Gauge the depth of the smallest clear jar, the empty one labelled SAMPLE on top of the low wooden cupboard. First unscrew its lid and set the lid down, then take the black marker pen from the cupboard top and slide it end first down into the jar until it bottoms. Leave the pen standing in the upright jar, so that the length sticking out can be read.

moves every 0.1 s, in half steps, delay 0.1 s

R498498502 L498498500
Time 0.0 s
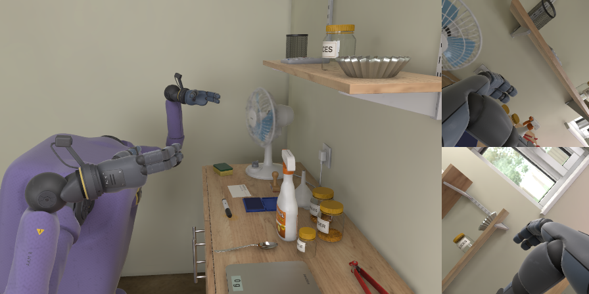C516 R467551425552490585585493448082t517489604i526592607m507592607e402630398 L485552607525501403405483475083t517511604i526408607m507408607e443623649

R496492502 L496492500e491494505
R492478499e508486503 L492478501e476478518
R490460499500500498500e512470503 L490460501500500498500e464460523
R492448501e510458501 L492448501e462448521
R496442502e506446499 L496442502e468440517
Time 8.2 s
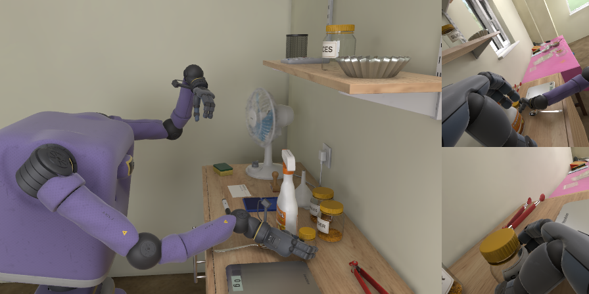C516 R559643488584546528532500405046t517508606i526571607m507571607e448627463 L483564570498595469451527583060t517497606i526421607m507421607e446588638

R486470497t503542487i500470489m500482496 L492558461536562463500
R470448495500496500500i500469489 L491558463536564463500
R447450507494482501500t503542486 L493554465533566465500
R427464525490466501500i500470489e468520435 L495552465531568467500e515494469
R416480542488454501500e463514426 L497550468529570469500e512488477
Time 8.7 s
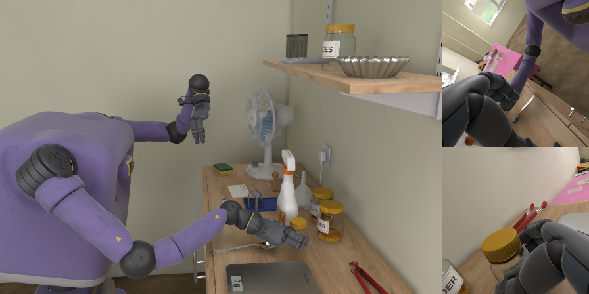C516 R550635489581547535540498409045t518509606i526570607m507570607e445630457 L482581561521598495515502599063t517499606i526420607m507420607e451589628

R415490550486448501500e466506429 L497548470527570470500e512480479
R417492553484446503500 L499544470525572472500e512478479
R417494555484446503500 L499542470524574476500e512470477
R417494555484444503500 L501536472524576478500e510466477
R417494555486444503500 L498532474522576482500e511468471
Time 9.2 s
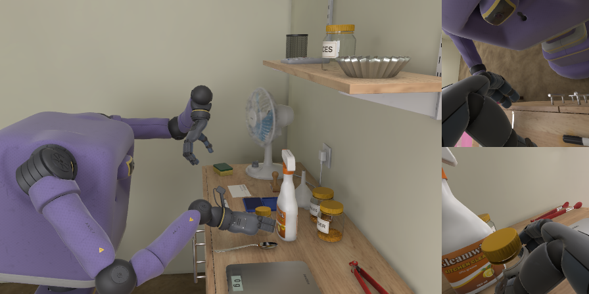C516 R528633504556556561578488439045t518509606i526570607m507570607e436631438 L483594552543590496570470564063t517499606i526420607m507420607e455584622

R419494553486446503500 L498530474520578484500e511464469
R421494555486446503500 L500526474519578486500e509456471
R421492555486446501500 L500520478519578490500e507452469
R421492555484446501500 L500516480519580494500e505452462
R421494555484446503500 L498512480518580498500e502446462
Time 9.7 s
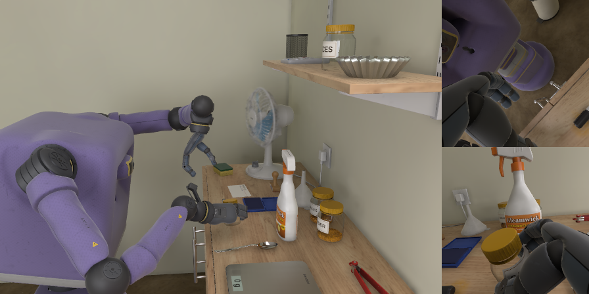C516 R505632519520566572598485486045t518509606i526570607m507570607e436622426 L483601545545587479589454496063t517499606i526420607m507420607e457572614

R423490555486448503500 L498510482518580502500e498436458
R433478548490460503500 L497506486518580506500e498450452
R450466538492472501500 L497504488517574508500e500480454
R472476523 L497502494510546505500e503496468
R491490509498496500500
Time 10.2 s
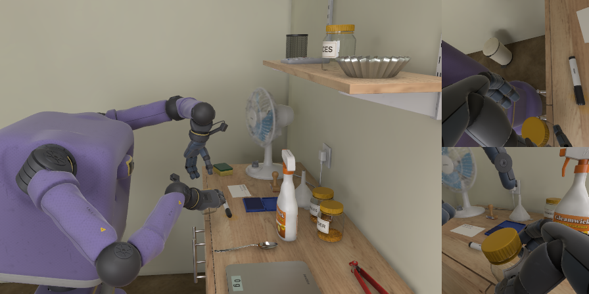C516 R488628531493574567596487525045t518509606i526570607m507570607e443612425 L483604540522593469564463432063t517499606i526420607m507420607e457560602

L498496502500502500500
hold
hold
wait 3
R500496504 L496496502
hold
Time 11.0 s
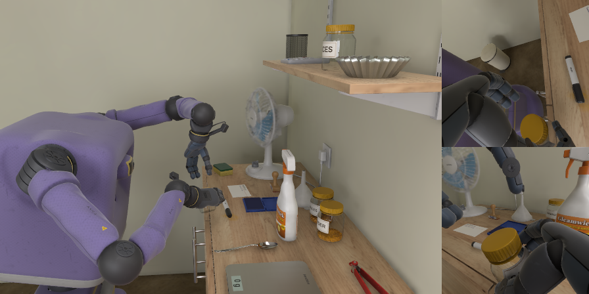C516 R488627531492574567596487525045t518509606i526570607m507570607e444612426 L483604540520593469562463431063t517499606i526420607m507420607e457559601

hold
hold
L498518496
L499538490
L499546486
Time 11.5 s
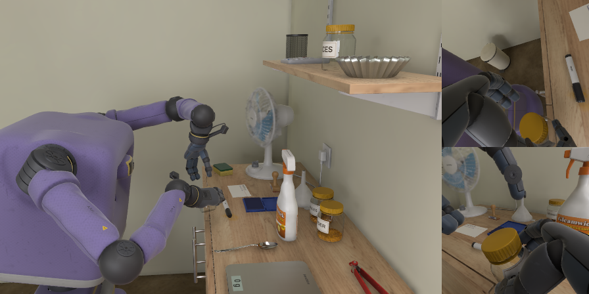C516 R488627532492574567596487525045t518509606i526570607m507570607e444612426 L483607540520593469562463431063t517499606i526420607m507420607e458560601

L503540486
L503534490
L503526492
L500512496
Rt501542486
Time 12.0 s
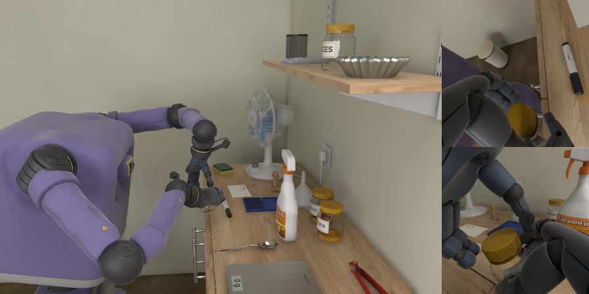C516 R488627532492574567596487525045t518509606i526570607m507570607e444612426 L484617536520593469562463431063t517499606i526420607m507420607e459567598

L498498502
hold
Lt500495500i500504500m500504500
hold
Lt500495500i500505500m500505500
Lt500495500i500505500m500505500
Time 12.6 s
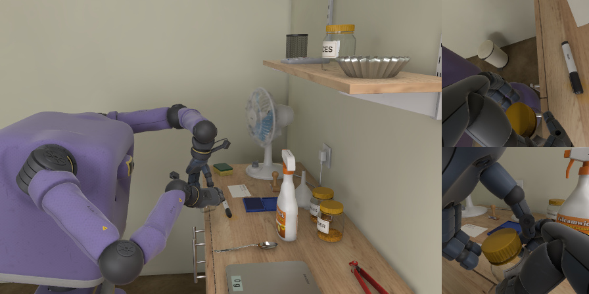C516 R488627532492574567596487525045t517509606i526570607m507570607e444612426 L484617536520593469562463431058t517496606i526423607m507423607e459567598

Lt500495500i500505500m500505500
Li500505500m500505500
Lt500496500i500505500m500505500
Lt500496500i500505500m500505500
Lt500496500i500505500m500505500
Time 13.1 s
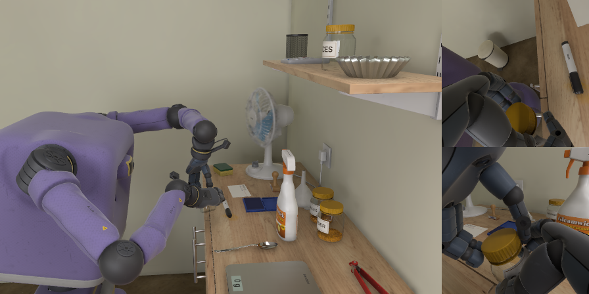C516 R488627532492574567596487525045t517509606i526570607m507570607e444612426 L484617536520593469562463431045t517490606i526430607m507430607e459567598

Lt500501500i500505500m500505500
Li500506500m500500499
Lt500493499i500505498m500503499
Lt501475496i500514496m500507498
Lt503461488i500524491m500513496
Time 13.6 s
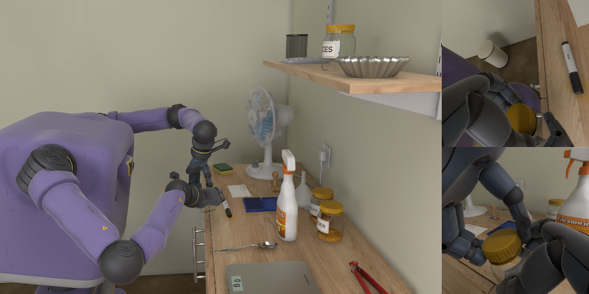C516 R488627532492574567596487525045t517509606i526570607m507570607e444612426 L484617536520593469562463431041t517491606i526434607m507434607e459567598

Lt504458486i500527489m500515496
L498496502498492502500t504459485i500529488m500517495
R496498500502502500500 L498496502496484504500
R496498500502506498500 L498496502495476508500
R496498502502508496500 L498496502493470509500t505459484e502504502
